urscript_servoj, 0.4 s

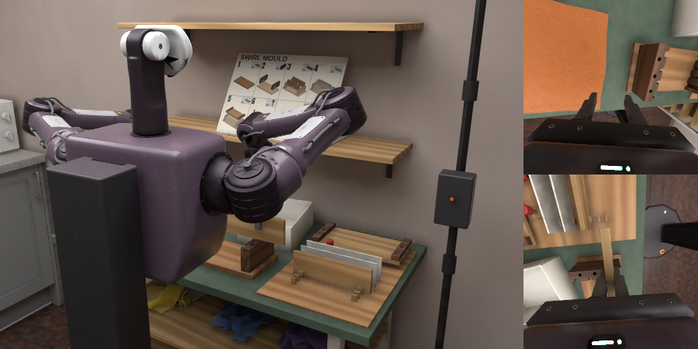R joints 114 17 -111 103 -72 19 87, 444 -34 1029, 0 0 -100, -100 5 0, 12. L joints 121 68 -131 93 -72 25 -68, 470 377 1000, -1 -27 -96, -4 -96 27, 50. Torso joints 777. Base. Camera -697 -659 1588, 84 45 -30, 48 -88 0
servoj([1.9900, 0.3005, -1.9438, 1.7937, -1.2494, 0.3345, 1.5180]) # right
rq_move(228) # right
servoj([2.1205, 1.1860, -2.2866, 1.6263, -1.2565, 0.4343, -1.1934]) # left
rq_move(140) # left
set_torso([0.777])
set_base([0.000, 0.000, 0.0000])

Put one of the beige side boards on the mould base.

servoj([1.9568, 0.0582, -1.9056, 1.6021, -1.2458, 0.3720, 1.5854]) # right
rq_move(255) # right
servoj([2.1201, 1.1858, -2.2862, 1.6276, -1.2558, 0.4340, -1.1918]) # left
